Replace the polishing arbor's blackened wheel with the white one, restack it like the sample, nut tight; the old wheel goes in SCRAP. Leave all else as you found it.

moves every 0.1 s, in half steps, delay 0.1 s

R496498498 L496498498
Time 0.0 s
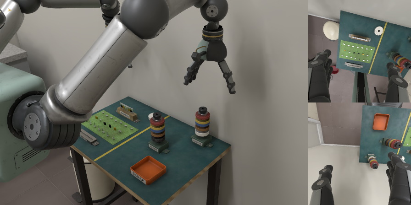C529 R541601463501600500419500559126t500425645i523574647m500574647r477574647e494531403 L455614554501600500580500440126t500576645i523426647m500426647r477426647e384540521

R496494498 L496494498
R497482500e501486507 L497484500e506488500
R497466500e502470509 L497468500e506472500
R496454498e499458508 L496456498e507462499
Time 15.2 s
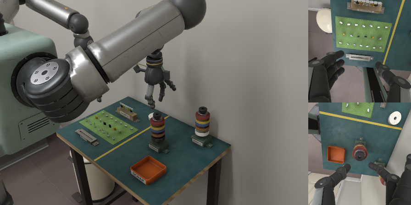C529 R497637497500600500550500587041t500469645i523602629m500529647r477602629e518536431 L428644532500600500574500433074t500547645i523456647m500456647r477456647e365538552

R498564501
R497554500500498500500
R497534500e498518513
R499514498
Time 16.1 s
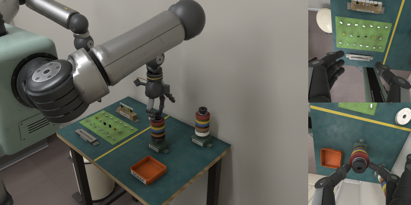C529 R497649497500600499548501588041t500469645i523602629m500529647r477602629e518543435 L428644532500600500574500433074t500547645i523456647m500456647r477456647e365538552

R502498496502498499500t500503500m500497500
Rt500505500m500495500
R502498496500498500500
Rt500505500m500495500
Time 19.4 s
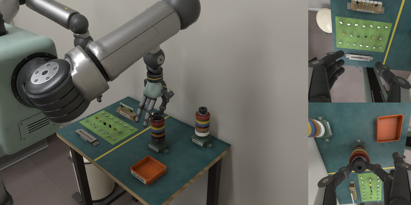C529 R497649497500600500442500418026t500477644i523582644m500521646r477582644e515536436 L428644532500600500574500433074t500547645i523456647m500456647r477456647e365538552

R500498497500392500500e500502503
R502496496500392500500e498504504
R503498497500390500500e498504504
R502498499498390501500e500504503
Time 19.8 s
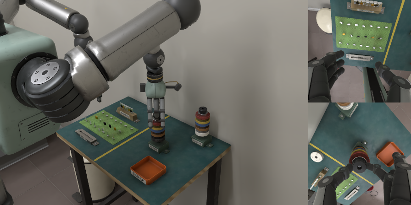C529 R497649497500600500519500402026t500477644i523582644m500521646r477582644e515536436 L428644532500600500574500433074t500547645i523456647m500456647r477456647e365538552

R502496499498390501500e498502504
R502498499500392500500e498500501
R502498499500392500500e498500501
R502496499500392500500e498498501
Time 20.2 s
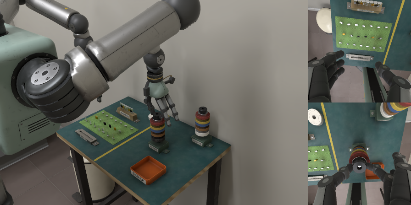C529 R497649497500600500584500446026t500477644i523582644m500521646r477582644e515536436 L428644532500600500574500433074t500547645i523456647m500456647r477456647e365538552

R502498499500392500500
R502498499500390500500
R502498499498390501500
R502498499498416501500
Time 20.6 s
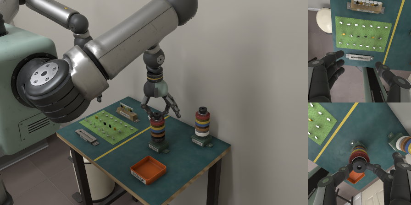C529 R497649497500600500597500525026t500477644i523582644m500521646r477582644e513533437 L428644532500600500574500433074t500547645i523456647m500456647r477456647e365538552

R502498499500460500500
hold
hold
Rt500518494i500499500m500474489r500499500
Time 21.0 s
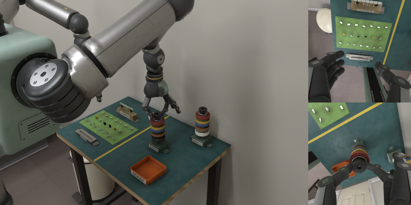C529 R497649497500600500591500542027t500476644i523581644m500521646r477581644e512532437 L428644532500600500574500433074t500547645i523456647m500456647r477456647e365538552

Rt500506498m500491497
R502498499500504500500t500499500i500501500m500500501r500501500
Ri500501500m500501500r500501500
R500498497501506502500m500501500
R500498497501514502500t500500499
R499498498502532499500t500498500m500503500
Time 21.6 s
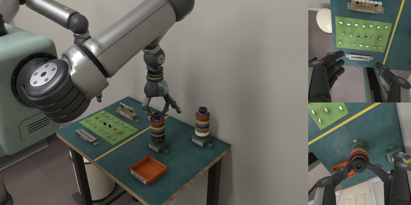C529 R498649497500600500593500538031t500474645i523582644m500522646r477582644e512532437 L428644532500600500574500433074t500547645i523456647m500456647r477456647e365538552

R499498498502552499500t500496500i500506496m500506500r500506496
R499500498500580500500t500495500i500513491r500513491
R500500497500600500500i500515490r500515490
R499500496500610500500t500499500i500513491r500513491
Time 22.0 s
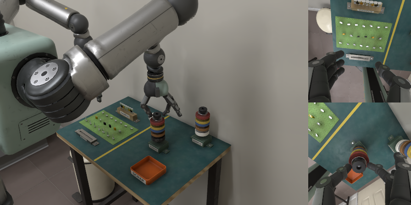C529 R498649497500600500600500491039t500470645i523589639m500527646r477589639e515536436 L428644532500600500574500433074t500547645i523456647m500456647r477456647e365538552

R499498496502612499500i500509493r500509493
R499498496502612499500i500505495r500505495e511524498
R497498497500610500500i500503497r500503497
R499498498500612500500i500504496r500504496
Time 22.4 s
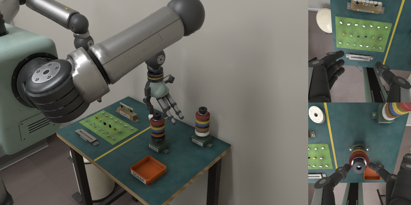C529 R498649497500600500561500421041t500469645i523599633m500528646r477599633e518542434 L428643532500600500574500433074t500547645i523456647m500456647r477456647e365538552

R499500498502612499500i500504496r500504496
R499498498502610499500
R497498497500612500500e506522500
R499498498500612500500
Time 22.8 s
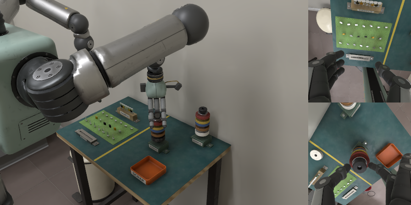C529 R498649497500600500482500402041t500470645i523598633m500528646r477598633e521547433 L428644532500600500574500433074t500547645i523456647m500456647r477456647e365538552

R499498498500612497500e500506503
R499500498500612500500i500504496r500504496e497502505
R499498498500612500500e495498507
R499498498502610499500e497500505
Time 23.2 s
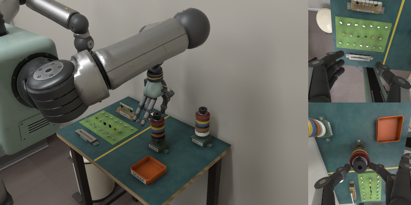C529 R497649497500600500415500447041t500470645i523598633m500528646r477598633e521548433 L428644532500600500574500433074t500547645i523456647m500456647r477456647e365538552

R499498498502612499500e498504504
R497500497500612500500i500504496r500504496e497502505
R500500497500612500500
R500498497502612499500r500506494e498496501
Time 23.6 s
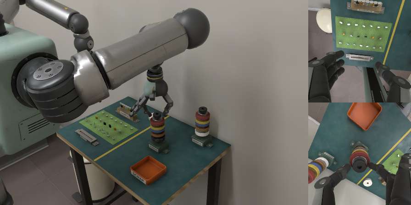C529 R497649497500600500404500527041t500470645i523598633m500528646r477598633e521549433 L428644532500600500574500433074t500547645i523456647m500456647r477456647e365538552

R500498497502612499500i500507494
R499496498502612499500e497500505
R500500497500612500500i500504496r500504496e498496501
R499498498500612500500e497500505
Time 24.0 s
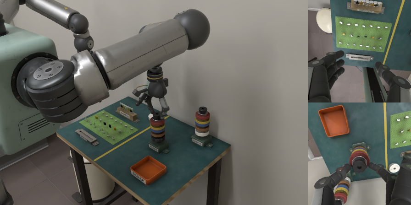C529 R498649497500600500456500590041t500470645i523602629m500528646r477599632e521548433 L428644532500600500574500433074t500547645i523456647m500456647r477456647e365538552

R499498498502604499500r500504496e498498501
R500498497502566499500i500503497r500504496
R500498497500524500500i500504496
Ri500504496
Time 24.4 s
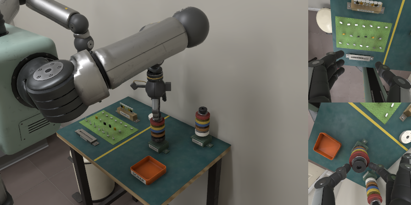C529 R498649497500600500514500599041t500470645i523599632m500528646r477599633e521548433 L428644532500600500574500433074t500547645i523456647m500456647r477456647e365538552

Ri500504496r500504496
Rt500501500i500504497m500499500
Rt500504500m500495500
R499500498500498500500
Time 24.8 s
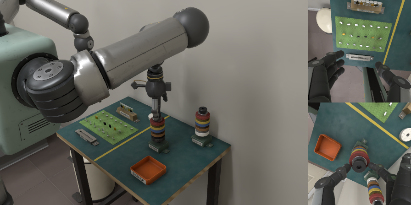C529 R498649497500600500515500599039t500470645i523601631m500527646r477598633e521548433 L428644532500600500574500433074t500547645i523456647m500456647r477456647e365538552

Rt500504500m500495500
R499498498500496500500t500504500m500495500
R500498497500494500500t500504500
R500498497502488499500t500501500m500499500
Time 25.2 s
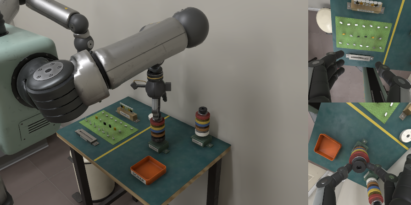C529 R497649497500600499512501599031t500474645i523603629m500522647r477598633e520548434 L428644532500600500574500433074t500547645i523456647m500456647r477456647e365538552

R500498497502476499500t500510497i500497502m500484494r500503498
R499498498500458500500t500520493i500494505m500470486r500499500e494488505
R499498498498430501500t500524490i500494505m500464481r500496503
R499498498498404501500i500494505m500467484r500494505e490478506
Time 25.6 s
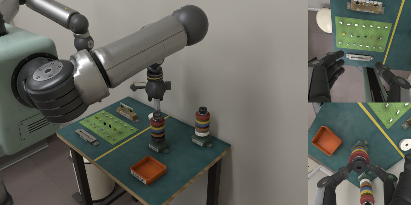C529 R497649497500600500479500598027t500476644i523598633m500520646r477597634e519545434 L428644532500600500574500433074t500547645i523456647m500456647r477456647e365538552

R499496496500390500500t500523491i500494505r500494505
R499496496500388500500t500521492i500493505m500469486r500493505e487474506
R500498497498388501500i500493505
R500498497498388501500i500493504m500470486e484474509
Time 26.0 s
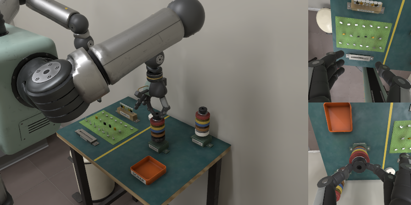C529 R497649497500600500414500551027t500476644i523591638m500520646r477590639e517540435 L428644532500600500574500433074t500547645i523456647m500456647r477456647e365538552

R500498497500388500500t500520493i500493504m500470487r500496502
R500498497500388500500t500519493m500471487r500495503e493488504
R500498497498390501500i500494503r500495503
R500498497498388501500i500495503r500495503e500502503
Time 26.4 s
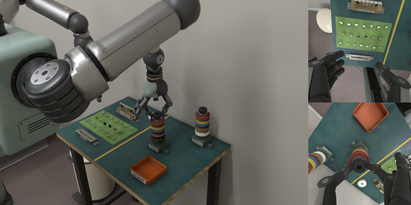C529 R497649497500600500404500471027t500476644i523584642m500521646r477585642e515536436 L428644532500600500574500433074t500547645i523456647m500456647r477456647e365538552

R500498497500388500500
R500498497500388500500t500518494i500496502m500472488r500498501e501504502
R502496499500388500500i500498500
R502498499500388500500e501506502
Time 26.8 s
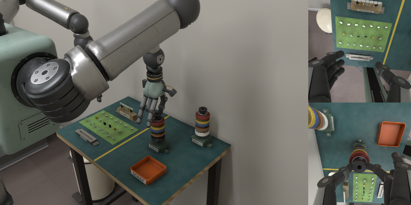C529 R497649497500600500457500410027t500476644i523579645m500521646r477582644e515536436 L428644532500600500574500433074t500547645i523456647m500456647r477456647e365538552

R502498499500388500500i500499500r500499500
R502498499498388501500e501504502
R502498499500386500500t500516494m500473488r500499500
R502498499500388500500m500474489r500498501e502504499
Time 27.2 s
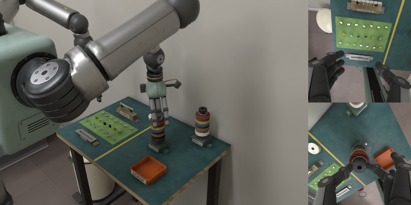C529 R497649497500600500538500408027t500476644i523578645m500521646r477581644e515535436 L428644532500600500574500433074t500547645i523456647m500456647r477456647e365538552

R502498499500388500500r500497501
R502498499498388501500e501506502
R502498499498388501500e503508503
R502498499501388502500e503506500
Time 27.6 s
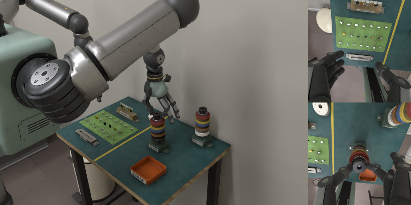C529 R497648497500600499594500466027t500476644i523578645m500521646r477578645e515536436 L428644532500600500574500433074t500547645i523456647m500456647r477456647e365538552

R500498500501386502500
R500498500500394500500
R500498500500434500500
hold
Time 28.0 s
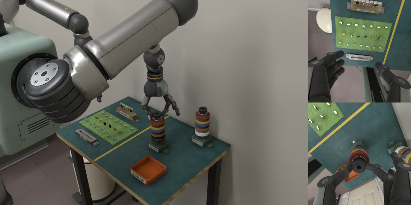C529 R498648497500600500594500535027t500476644i523578645m500520646r477578645e513533436 L428644532500600500574500433074t500547645i523456647m500456647r477456647e365538552

hold
R499498498500500500500
Rt500513496m500480493
R499498498500502500500t500504499m500493498
Rt500499500m500500501
